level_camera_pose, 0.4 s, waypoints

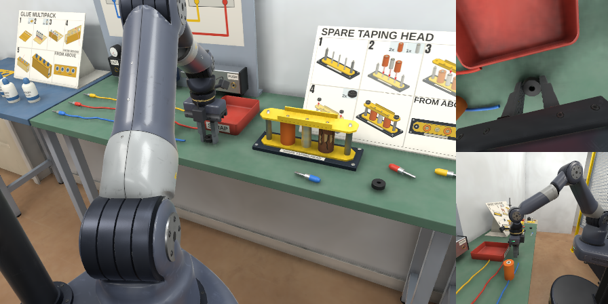R -105 551 902, 0 100 0, 91 0 -42, 28. Camera 565, -5 56 83, 100 9 0
R474638475500600500591500458028

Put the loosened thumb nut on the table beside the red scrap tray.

R474638475500600500591500458044
